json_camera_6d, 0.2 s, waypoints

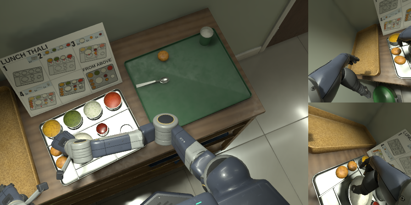R -342 187 1298, -1 34 94, -86 -49 17, 40, tips 15 9 124, 15 85 126, 6 43 74, -10 41 65, -21 40 59. L -446 322 1128, 0 34 94, 80 56 -20, 96, tips 15 12 123, 21 -106 124, 4 -106 125, -13 -107 122, -28 -104 102. Base. Camera 1369, 0 -34 -94
{"right": {"position": [-0.342, 0.187, 1.298], "rotation": [-0.516, 0.804, -0.295, -0.857, -0.487, 0.170], "gripper": 0.040, "thumb": [0.015, 0.009, 0.124], "index": [0.015, 0.085, 0.126], "middle": [0.006, 0.043, 0.074], "ring": [-0.010, 0.041, 0.065], "little": [-0.021, 0.040, 0.059]}, "left": {"position": [-0.446, 0.322, 1.128], "rotation": [0.595, -0.756, 0.274, 0.804, 0.560, -0.203], "gripper": 0.096, "thumb": [0.015, 0.012, 0.123], "index": [0.021, -0.106, 0.124], "middle": [0.004, -0.106, 0.125], "ring": [-0.013, -0.107, 0.122], "little": [-0.028, -0.104, 0.102]}, "base": [0.000, 0.000, 0.000]}

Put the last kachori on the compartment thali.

{"right": {"position": [-0.311, 0.152, 1.313], "rotation": [-0.627, 0.734, -0.261, -0.779, -0.589, 0.216], "gripper": 0.041, "thumb": [0.015, 0.009, 0.124], "index": [0.016, 0.084, 0.126], "middle": [0.006, 0.044, 0.073], "ring": [-0.010, 0.041, 0.066], "little": [-0.021, 0.039, 0.060]}, "left": {"position": [-0.446, 0.322, 1.128], "rotation": [0.595, -0.755, 0.275, 0.804, 0.559, -0.203], "gripper": 0.096, "thumb": [0.015, 0.012, 0.123], "index": [0.021, -0.106, 0.124], "middle": [0.004, -0.106, 0.125], "ring": [-0.013, -0.107, 0.122], "little": [-0.028, -0.104, 0.102]}, "base": [0.000, 0.000, 0.000]}
